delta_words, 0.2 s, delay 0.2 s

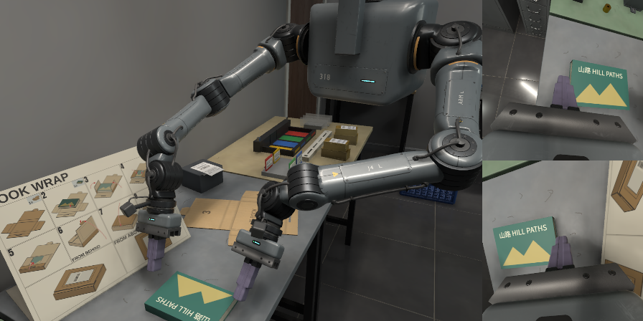R -213 525 640, -12 90 -42, -88 9 46, 0. L -13 525 545, -40 75 -53, -85 -9 51, 0. Base. Camera 1392, -1 38 92, 100 2 0

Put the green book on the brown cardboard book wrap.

R left 9 down 3 near 2 ccw 1 tipleft 1 L left 3 down 5 near 13 tipnear 1 cw 1 open 1 B500500500
